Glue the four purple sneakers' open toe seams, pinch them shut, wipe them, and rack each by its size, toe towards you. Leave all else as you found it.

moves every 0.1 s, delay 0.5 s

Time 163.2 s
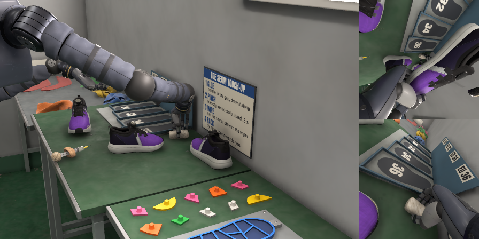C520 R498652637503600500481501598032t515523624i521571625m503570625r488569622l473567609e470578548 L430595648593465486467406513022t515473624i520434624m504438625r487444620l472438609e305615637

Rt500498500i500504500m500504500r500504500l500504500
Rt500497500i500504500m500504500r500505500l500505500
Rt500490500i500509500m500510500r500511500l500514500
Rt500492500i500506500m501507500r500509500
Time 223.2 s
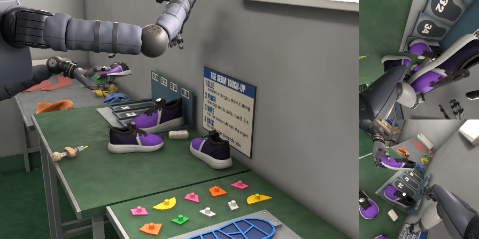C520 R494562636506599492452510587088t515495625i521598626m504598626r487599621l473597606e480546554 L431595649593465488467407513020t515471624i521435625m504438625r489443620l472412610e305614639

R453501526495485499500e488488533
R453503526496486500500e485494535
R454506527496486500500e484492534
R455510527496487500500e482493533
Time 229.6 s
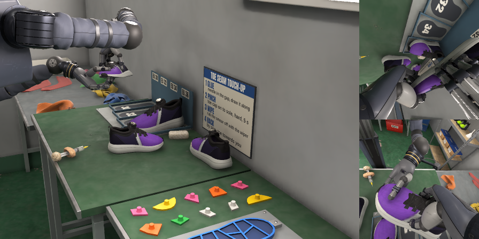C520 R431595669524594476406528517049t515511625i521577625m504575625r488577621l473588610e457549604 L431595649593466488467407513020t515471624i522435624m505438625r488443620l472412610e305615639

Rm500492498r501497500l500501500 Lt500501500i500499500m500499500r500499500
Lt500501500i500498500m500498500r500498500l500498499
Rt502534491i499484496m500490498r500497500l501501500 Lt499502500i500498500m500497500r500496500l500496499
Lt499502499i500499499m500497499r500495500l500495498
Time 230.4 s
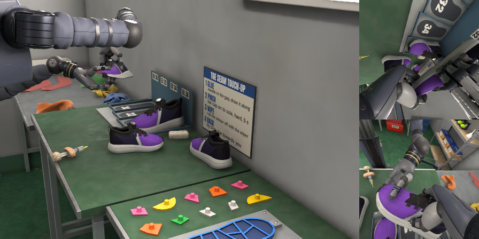C520 R431595669524594476406529516040t515515624i521571624m504568624r488571621l472588610e457548604 L431595649593466488467406513027t516475624i522431625m504435626r488441620l472412610e305615639

Li499499500m500496500r499491500l500495497
Lt500499500i500506500l500498499
Li500506500l500501501
Li500503500l500503502
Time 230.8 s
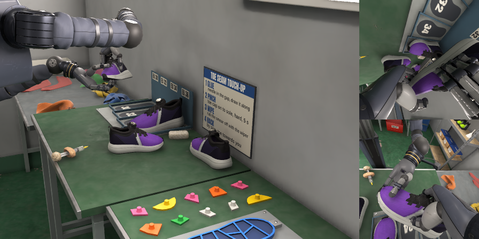C520 R431595669524594476406528517035t515518624i521570626m504567626r488569621l473586610e457548604 L431594649593465488467407513060t515490624i522414626m504417625r488421622l472402606e305615639

Ll500504503
Ll500505503
Ll500505503
L499500500l501505502
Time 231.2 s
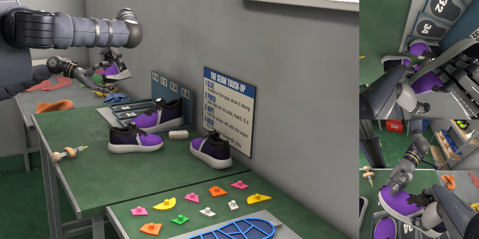C520 R431595669524594476406528517034t515518624i521569625m504566626r487568621l473585610e457548604 L431594649593465488467407513074t515497624i521408625m504409625r487410622l472396602e305615639

L495501500l501506502
L489503501
L482506502
L475509503
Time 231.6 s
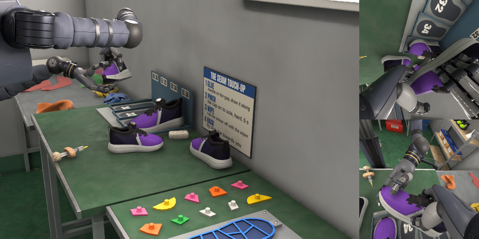C520 R431595669524594476406528517034t515518624i521569625m504566626r487568621l473585610e457548604 L431594649593465488467407513072t515497624i521410625m504409625r487410622l472401605e305615639

L468511505
R500499500500501500500 L463511507
R503502501501503501500 L460509512500499500500
R508506503503507502500 L459506517500497500500
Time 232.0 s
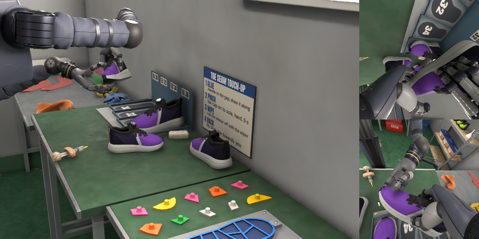C520 R432595669524594477406528517034t515518624i521569625m504566626r487568621l473585610e457548603 L428596650593465488467407513072t515497624i521410625m504409625r487410622l473411609e303615639

R515511505506512504500 L459502522500497500500
R521515507508516505500i499483495m500489496r501497500 L460499525500496500500
R526520509510521507500 L460497528500496500500
R529522511512524508500 L459496529500496500500
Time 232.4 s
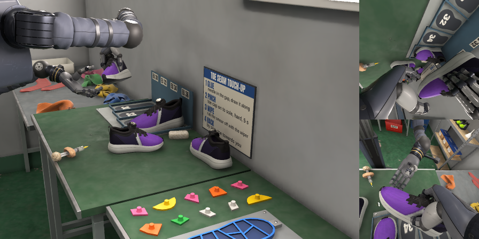C520 R432595670523594476406528518034t515518624i521569625m504566626r487568621l473585610e457548603 L413600652593466489467406513072t515497624i521410625m504409625r487410622l473411609e288613639

R530524511513525508500 L458496530500495500500
R530524511513526508500r500496499 L458497530500495500500
R529525511512525507500 L458496530500495500500e472477492
R528526511512523507500 L458496530500495500500e476482487
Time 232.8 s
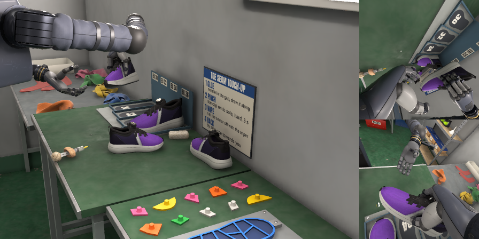C520 R438601672513597482410520538034t515518624i521569625m504566626r488568621l473585610e461552598 L396601662594466494467406511072t515497624i521410625m504409625r487410622l473411609e270604641

R524528510510519506500 L458496530500495500500
R521530507507515504500 L459497530500495500500
R514528506505509502500e495512498 L464497527500496500500
R509524505503504501500 L469497522500497499500
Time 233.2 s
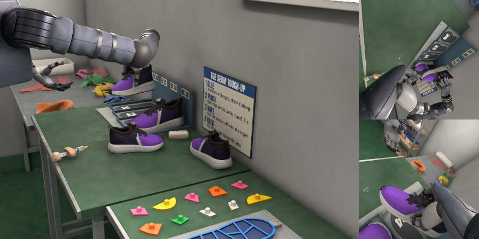C520 R450611678497600498429500571034t516518624i521569625m503566626r488567621l473585610e466562587 L378599676594467500467406509072t515497624i521410625m504409625r487410622l473411609e254592643

R506517504 L477498516500497499500
R503512501 L485500510
R501506500 L493500505
hold
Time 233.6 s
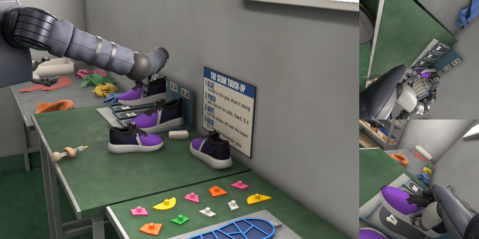C520 R460624682490599511451485586034t516518624i521569625m503566626r488566621l473585610e466571581 L360598689594468506467406507072t515497624i521410625m504409625r487410622l473411609e244585637

hold
hold
Rt500530492
hold
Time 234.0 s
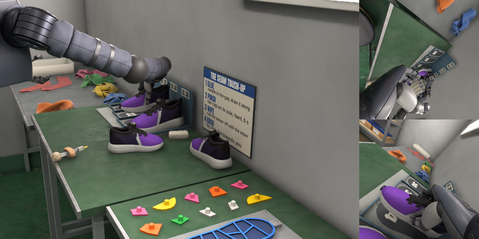C520 R462631684490599513452483586034t516518624i521569625m503566626r488566621l473585610e463574582 L351597695594467509466406506072t515497624i521410625m504409625r487410622l473411609e242584633

R501498500500501500500
hold
R501498500
hold
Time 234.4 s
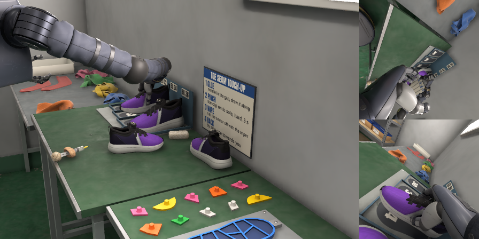C520 R462631684490599513452483586034t516518624i521569625m503566626r488566621l473585610e463574583 L351597695594467509466406506072t515497624i521410625m504409625r487410622l473411609e242584633

hold
hold
R500503500500499500500
R502507501
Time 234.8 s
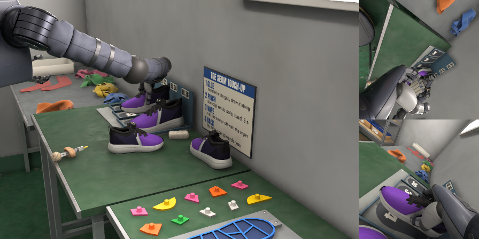C520 R463631684490599513453483587034t516518624i521569625m503566626r488566621l473585610e463574582 L351597695594467509466406506072t515497624i521410625m504409625r487410622l473411609e242584633

R503512501500499500500
R503515502
R502516502500499500500
R501514501
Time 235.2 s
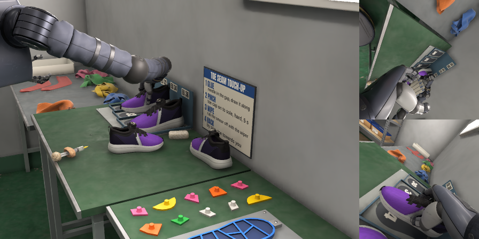C520 R463631684490599513453483587034t516518624i521569625m503566626r488566621l473585610e463574582 L351597695594467509466406506072t515497624i521410625m504409625r487410622l473411609e242584633

R501512500t499529492m501489495
R501510500
R501506500
R500504500
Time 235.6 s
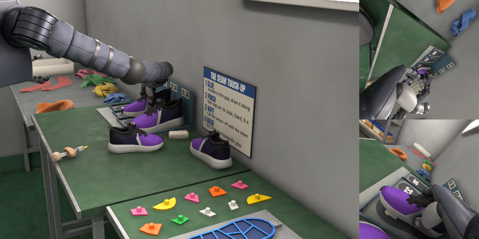C520 R464637685490599513452483586034t516518624i521569625m503566626r488566621l473585610e460576585 L351597695594467509466406506072t515497624i521410625m504409625r487410622l473411609e242584633

hold
hold
hold
Rt500515497i500492498m501495498r500498499
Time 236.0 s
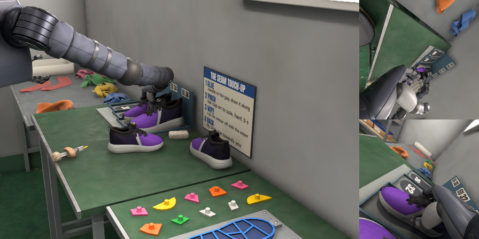C520 R464641685490599513451483586034t515518624i521568625m503566625r488566621l473585610e457577588 L351597695594467509466406506072t515497624i521410625m504409625r487410622l473411609e242584633

R501499500t501500500i500499500m500499500r500499500
Rt500499500i500502500m500501500r500502500l500502500
Rt500499500i500503500m500503500r500503500l500503500
Rt499499500i500504500m500504500r500505500l500504499
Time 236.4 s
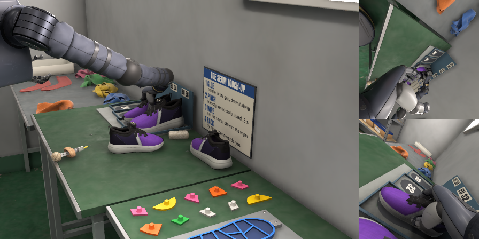C520 R464643685490599513451483586034t515518624i521568625m503565625r488566621l473585610e456578589 L351597695594467509466406506072t515497624i521410625m504409625r487410622l473411609e242584633

Rt500495500i500509500m500510500r500510500l500507498
Rt500487499i500517499m500520499r500514501l500511495
Rt500480499i500522499m500520500r500521501l500512495
Rt500487500i500517500m500519500r500517500
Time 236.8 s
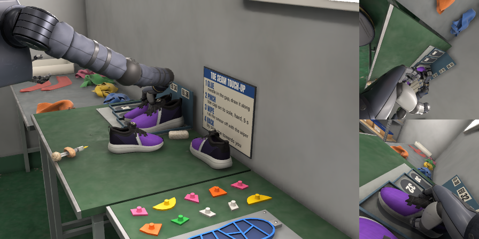C520 R465643685490599513451483586039t515514625i521570626m503567626r488568621l472587610e456578589 L351597695594467509466406506072t515497624i521410625m504409625r487410622l473411609e242584633

Rt500495500r500513499l499507497
Rl499506497
Rl499503499
Rr500501500l500499500
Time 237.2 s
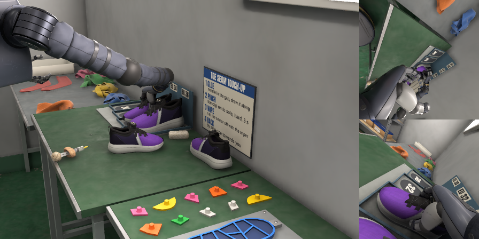C520 R464642685490599513451483586062t515506624i521583625m503582625r488580622l473594607e456578589 L351597695594467509466406506072t515497624i521410625m504409625r487410622l473411609e242584633

Rl500496502
Rl500496502
Rm501500500l500496502
hold
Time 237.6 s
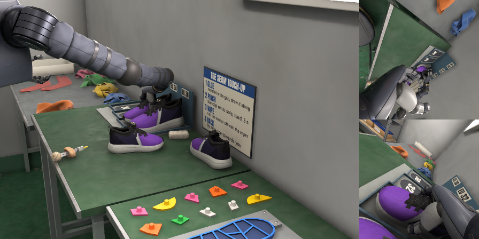C520 R465643685490599513451483586085t515497624i521597626m503596626r488596621l472603603e456578589 L351597695594467509466406506072t515497624i521410625m504409625r487410622l473411609e242584633

hold
Rl501498501
R500501500
Rl500499501
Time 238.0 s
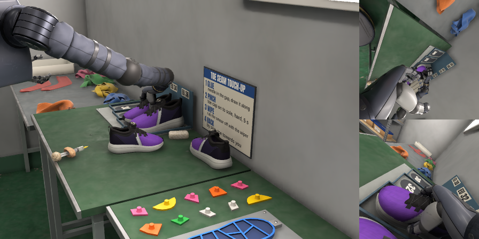C520 R465643685490599513451483586084t515497624i521597626m503596626r488597621l472600605e456578589 L351597695594467509466406506072t515497624i521410625m504409625r487410622l473411609e242584633

Rl500501500
Rl500502499
hold
R500499500t500504500i500496500m500497500r500496500l500498501
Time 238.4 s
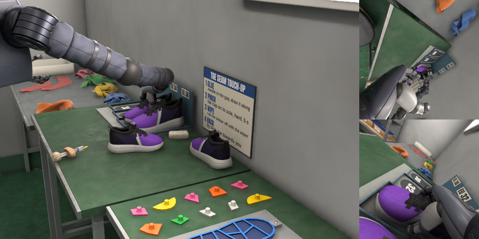C520 R465643685490599513451483586084t515497624i521597626m504596626r488597621l472596606e456578589 L351597695594467509466406506072t515497624i521410625m504409625r487410622l473411609e242584633

R500494499t500505501i500498501m500499500
R501488498t500515501i499493501m500497500
R502481497t500503501i500499500m500500499
R503474496t500510500i500495500m500497500r500497500l500497501
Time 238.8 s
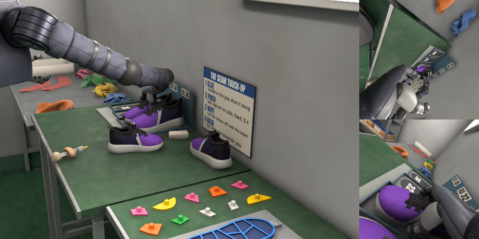C520 R465643685490599513451483586084t515497624i521597626m504596626r488597621l473596606e456578589 L351597695594467509466406506072t515497624i521410625m504409625r487410622l473411609e242584633

R504466494t501516499i500493500m500496500
R505462491500501500500i500492500m500495500r500501500l500501500e520484482
R509462487500505500500t500489499i500504499m500501500r500502500
R513465481499508500500m500502500
